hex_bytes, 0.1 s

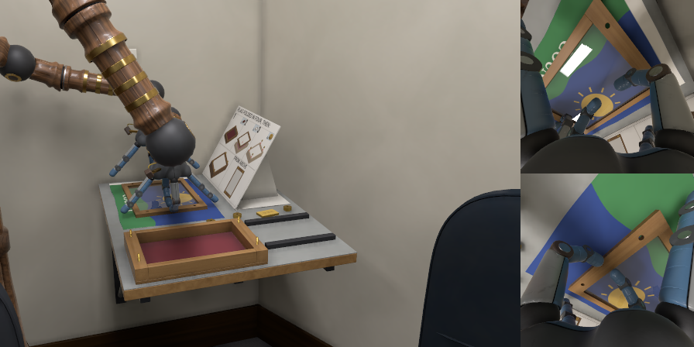R -273 574 1533, 0 100 0, -37 0 93, 24, tips 0 -22 163, 143 0 160, 0 21 163, -143 0 160. L -356 522 1736, 0 100 0, -37 0 93, 40, tips 0 30 163, 146 0 158, 0 -30 163, -145 0 159. Base. Camera 587, 0 29 96, 100 -1 0

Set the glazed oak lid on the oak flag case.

800800800800800800E418008167FD800800800800800800800800800800800800800800800CB5800800800800800800800800800800800800800800800
